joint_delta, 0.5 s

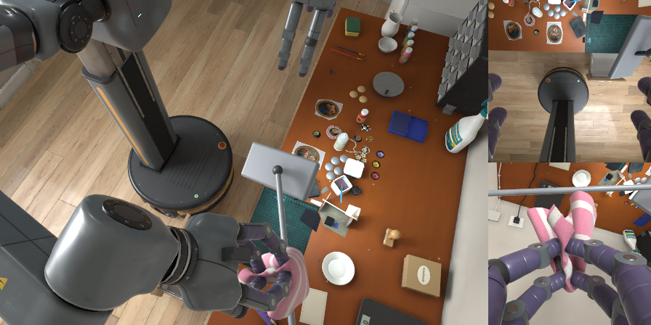R joints 0 119 -6 80 -35 61 46, 669 -532 1430, 55 26 -79, -42 91 1, 0, tips 22 -15 175, 22 3 174, -22 8 175, -22 -10 175. L joints 124 17 -103 73 -58 97 -35, 571 -61 1426, 0 0 -100, 0 -100 0, 151, tips 22 88 176, 22 -88 176, -22 -88 176, -22 88 176. Torso joints 825. Camera 663 -606 1947, -17 39 -91, 92 39 -1

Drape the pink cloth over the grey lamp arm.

R265606598417602459482500t500523489i500469480m500466479r500535479 L499500500501500499502500 T501
